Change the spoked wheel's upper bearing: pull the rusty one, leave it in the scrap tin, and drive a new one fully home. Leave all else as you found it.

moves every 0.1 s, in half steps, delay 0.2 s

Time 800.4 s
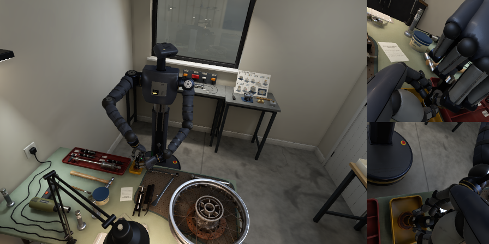C533 R445763520481597483574525563037t515521624i524572625m506573625r490540563l478540557e389683563 L446776519410537523525500597018t515470624i523437625m505437625r490457556l478458551e533735597

R498448501500506500500
R489440504500518500500
R479440507500534500500t500497500i500503500m500503500
R467448509500552500500t500495500i500505500m500505500l501499501
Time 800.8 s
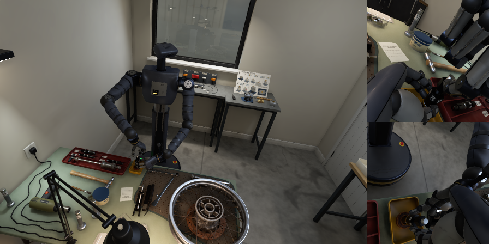C533 R445755520480597484575526561037t515521624i524573625m506573625r490540566l478540559e386678563 L446776519410537523525500597018t515470624i523437625m505437625r490457556l478458551e533734597

R457456510500568500500i500504500e432464529
R451462512500580500500e426458537
R447464513500586500500 Lt503463482m501515493
R446466514502588499500
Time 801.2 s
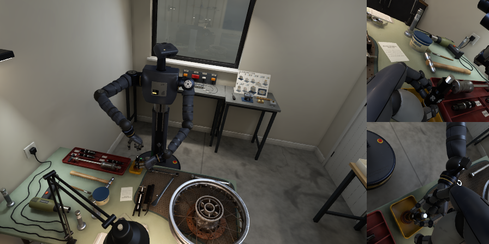C533 R439745522476597490590526535044t515517624i524576626m506576625r490540566l479539559e373670568 L446776519410537523525500597018t515470624i523437625m505437625r490457556l478458551e533734597

R446466514502588499500
R446466514500586500500e447460549 L500498500
R444466514500586500500
R444466516502588499500 L500494500
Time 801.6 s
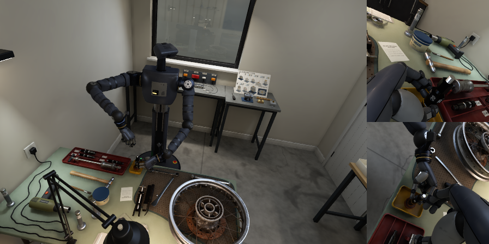C533 R426736526476597509590526466047t515516624i524577625m506578625r490540566l479539560e358663578 L446776520410537524525500597018t515470624i524437625m507437625r490457556l478458551e534735597

R446468516502586499500 L499492498
R451470512500578500500 L499488498
R458474512501566502500 L500486500t507464483m499518492
R472480509503548501500e487486519 L500486500
